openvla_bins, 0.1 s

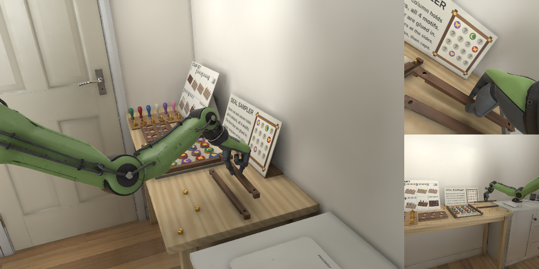R 112 115 975, 7 92 39, 96 -16 22, 5, tips 15 32 124, 16 60 126, 6 45 63, -10 38 58. Base. Camera 561, -7 -92 -39

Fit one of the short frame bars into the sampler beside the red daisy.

128 127 127 128 128 128 0 128 128 128 128 128 128 128 128 128 128 128 128 128 128 128
